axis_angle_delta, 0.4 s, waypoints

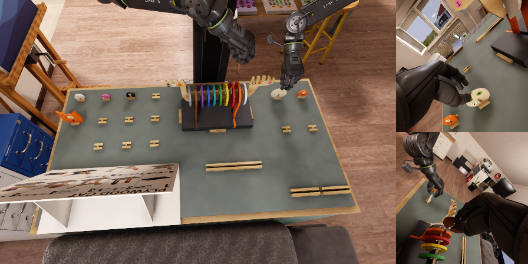R 470 45 275, 2 10 -99, 16 98 10, 1, tips 12 32 104, 20 46 105, 5 47 105, -9 36 47, -18 36 43. L 398 248 87, 18 2 -98, -98 -9 -19, 16, tips 13 -25 105, 20 -53 106, 5 -53 106, -8 -34 55, -19 -34 49. Base. Camera 931 -64 710, -46 0 -89, -3 100 1

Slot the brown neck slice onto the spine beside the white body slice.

right position: 1.2 6.0 0.4; rotation: 0.02 -0.03 1.00 13.3; gripper: 0.0; thumb: 0.2 1.2 -0.5; index: -0.2 -0.7 -0.3; middle: 0.0 -0.5 -0.2; ring: 0.0 0.0 0.0; little: 0.0 0.0 0.0
left position: 0.0 0.1 0.0; gripper: 1.6; thumb: 0.0 -0.1 0.0; middle: 0.0 0.0 0.0; ring: 0.0 0.0 0.0; little: 0.0 0.0 0.0
base: 0.0 0.0 0.0
